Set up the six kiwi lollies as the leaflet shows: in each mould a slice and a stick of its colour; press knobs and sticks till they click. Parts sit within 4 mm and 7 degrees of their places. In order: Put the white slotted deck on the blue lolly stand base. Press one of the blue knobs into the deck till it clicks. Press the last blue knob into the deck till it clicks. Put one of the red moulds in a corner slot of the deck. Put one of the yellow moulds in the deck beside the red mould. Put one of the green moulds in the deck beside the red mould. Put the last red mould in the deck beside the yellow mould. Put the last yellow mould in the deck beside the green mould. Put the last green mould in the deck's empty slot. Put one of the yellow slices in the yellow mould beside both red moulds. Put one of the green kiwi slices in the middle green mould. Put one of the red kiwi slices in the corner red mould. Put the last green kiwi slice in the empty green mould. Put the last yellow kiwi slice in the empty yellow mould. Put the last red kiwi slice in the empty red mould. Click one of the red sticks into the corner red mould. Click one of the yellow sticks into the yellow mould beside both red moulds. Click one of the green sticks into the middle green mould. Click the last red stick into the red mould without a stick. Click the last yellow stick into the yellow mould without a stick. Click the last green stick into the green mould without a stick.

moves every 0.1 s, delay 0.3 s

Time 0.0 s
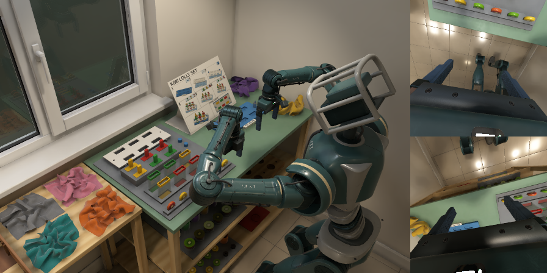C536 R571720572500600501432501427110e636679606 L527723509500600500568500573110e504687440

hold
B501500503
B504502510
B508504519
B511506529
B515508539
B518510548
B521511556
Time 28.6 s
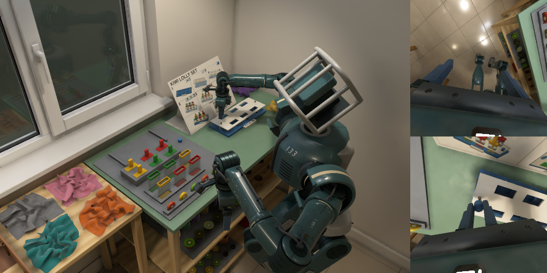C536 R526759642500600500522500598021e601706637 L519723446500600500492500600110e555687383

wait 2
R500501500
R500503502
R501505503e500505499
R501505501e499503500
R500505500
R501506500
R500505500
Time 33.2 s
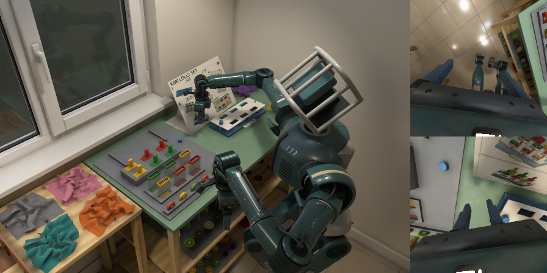C536 R498757629501600500520500598036e575700637 L519723446500600500492500600110e555687383

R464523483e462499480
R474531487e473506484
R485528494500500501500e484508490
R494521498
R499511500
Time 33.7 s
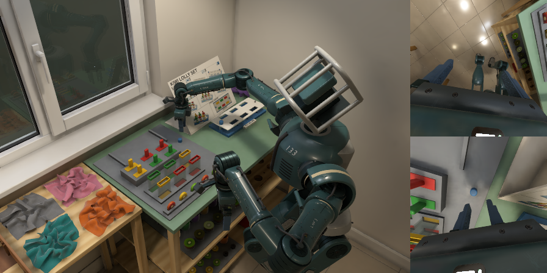C536 R476763619501600500519500598036e550696627 L519723446500600500492500600110e555687383

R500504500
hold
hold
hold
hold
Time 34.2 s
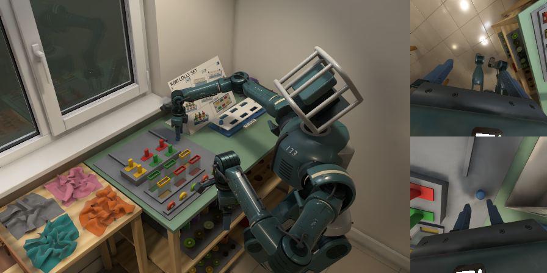C536 R473770618500600500519500598036e545699624 L519723446500600500492500600110e555687383

R496495503
R493492506
R494497505
R498506502
hold
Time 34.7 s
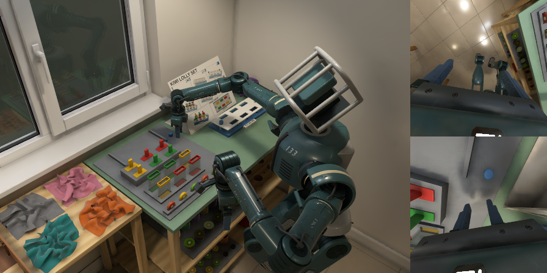C536 R472769619500600500518500598036e545698624 L519723446500600500492500600110e555687383

R500503500
R500500500
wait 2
R497485503
R493469507
R489458509
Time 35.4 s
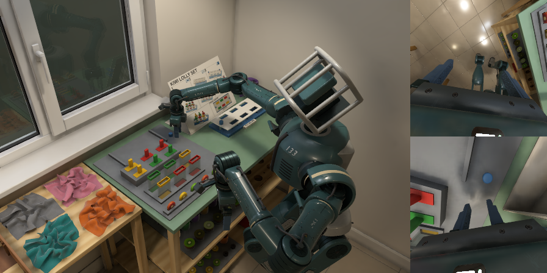C536 R471770619500600500518500598036e544699623 L519723446500600500492500600110e555687383

R488453510
R488450511
R488451511
R488456511
R489464510
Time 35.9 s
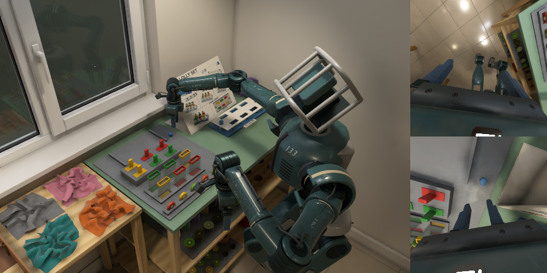C536 R467754623500600500519500598036e541694621 L519723446500600500492500600110e555687383

R491485508
R493507506
R496525504
R499534501
R500537500
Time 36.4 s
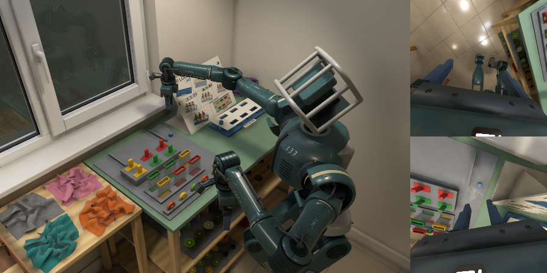C536 R461734628500600500519500598036e534688613 L519723446500600500492500600110e555687383

R500536500
R499536500
R500536500
R500537500
R500536500
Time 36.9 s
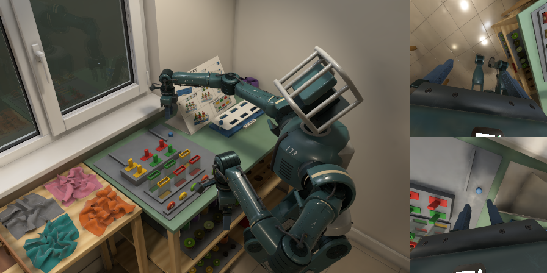C536 R460751629501600500519500598036e533695613 L519723446500600500492500600110e555687383

R500533500
R500530500
R500524500
R500518500
R500510500
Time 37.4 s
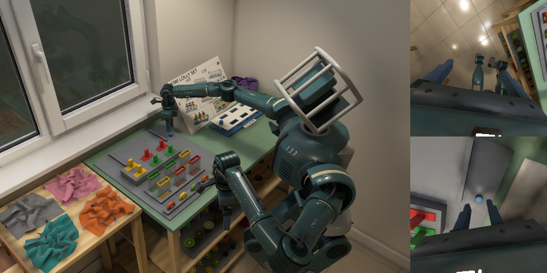C536 R460770629501600500519500598036e532703612 L519723446500600500492500600110e555687383

hold
hold
R500499500500500500464
hold
hold
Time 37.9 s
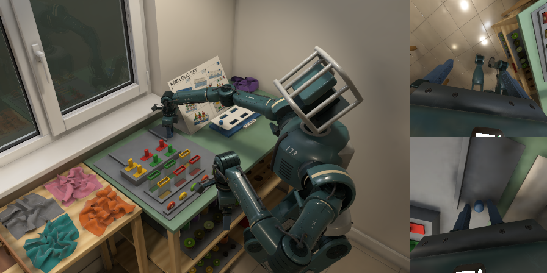C536 R460778629500600500519500598036e531708611 L519723446500600500492500600110e555687383

hold
hold
hold
hold
hold
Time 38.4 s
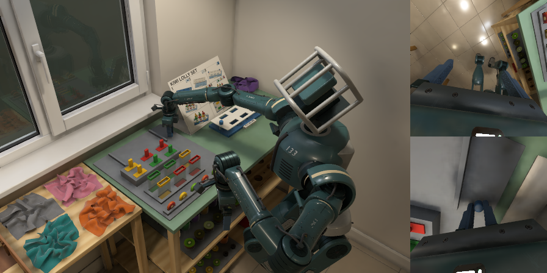C536 R460778629500600500519500598020e531707611 L519723446500600500492500600110e555687383

R500487500e500490502
R499474500
R500466500
R500466500
R500464501
R500464500
R500464500
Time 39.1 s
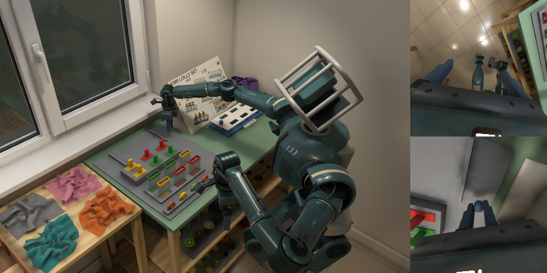C536 R460767629500600500519500598020e532702612 L519723446500600500492500600110e555687383

R500465500
R500465500
R500464500
R502465500
R507468501
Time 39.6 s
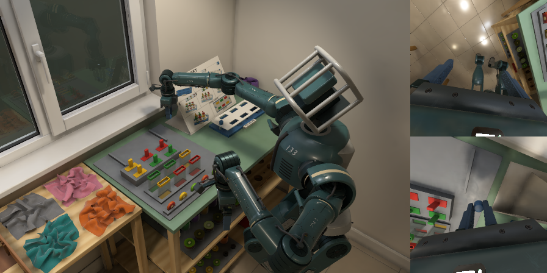C536 R460748629500600500519500598020e533694613 L519723446500600500492500600110e555687383

R521478505
R536489509
R547498512
R552502512
R553506512
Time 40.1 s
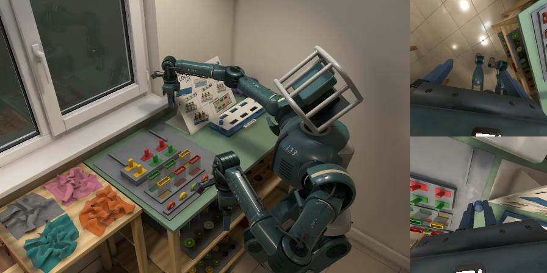C536 R466733631500600501519499598020e537687616 L519723446500600500492500600110e555687383

R552508513
R551510517
R550510522
R547510527500501499500
R545510530
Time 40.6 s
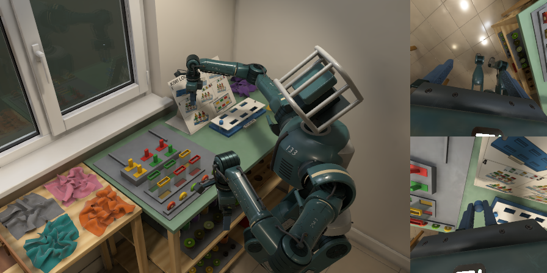C536 R493735637500600500519500598020e564693633 L519723446500600500492500600110e555687383

R543511532500501500500e536522502
R543511533e533523500
R543510533e532520498
R543510532e530513497
R543511532e531506496
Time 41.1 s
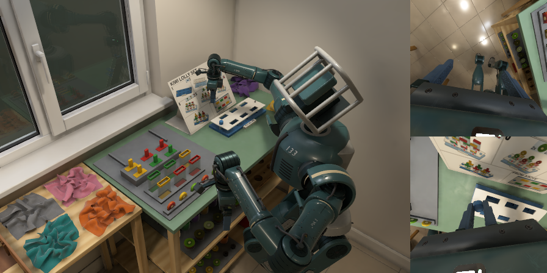C536 R518741653500600500520500598020e587703638 L519723446500600500492500600110e555687383

R542511532e530497496
R543510533e527493496
R543509533500501500500e523499495
R542510533e520503494
R542510532e516503495
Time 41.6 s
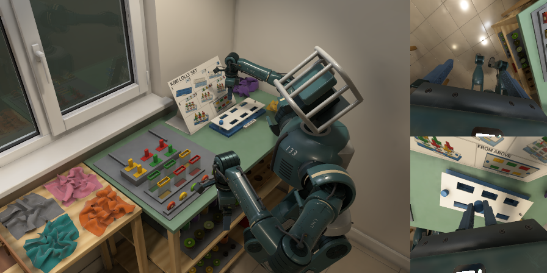C536 R541746670500600500520500598020e604709637 L519723446500600500492500600110e555687383

R543510532e513501496
R542510532e510501496
R540511531e505501498
R535511527
R524512518501501499500
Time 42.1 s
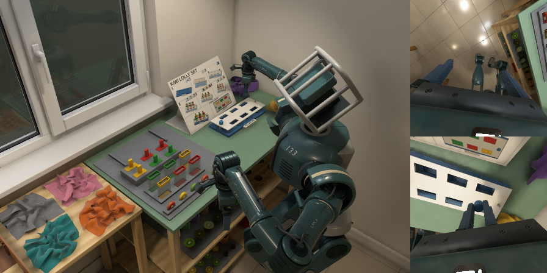C536 R564751687500600499521501598020e613709634 L519723446500600500492500600110e555687383

R512513509
R503509503
hold
R500500500
hold
